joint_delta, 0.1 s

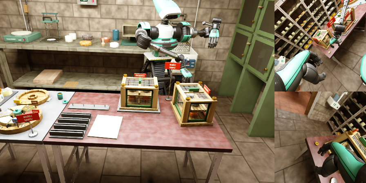R joints 94 19 -114 103 48 -56 81, 449 54 104, -4 -2 -100, 92 38 -5, 44, tips 15 17 125, 24 77 126, 6 76 126, -10 40 66, -21 39 59. L joints 118 104 -84 132 110 -79 -5, 323 307 384, 0 0 -100, -79 61 0, 32, tips 15 -24 124, 21 -70 125, 4 -70 125, -13 -71 122, -28 -73 109. Torso joints 322. Base. Camera 1677 -761 766, -84 27 -47, 28 96 3

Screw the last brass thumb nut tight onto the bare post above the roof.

R469429488362522608392501t500500500r500500500l500500500 L500500500499500500499500t500500500i500499500m500500500r500500500l500501500 B500500500
